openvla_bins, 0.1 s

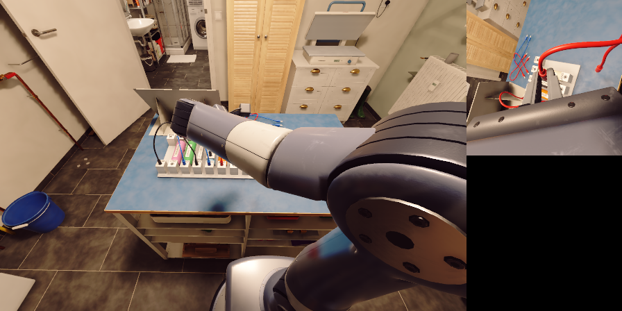R 25 -79 558, 50 -2 87, 50 82 -27, 12. Base. Camera 692, 0 -68 -74

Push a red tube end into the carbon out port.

123 127 124 121 127 115 0 128 128 128
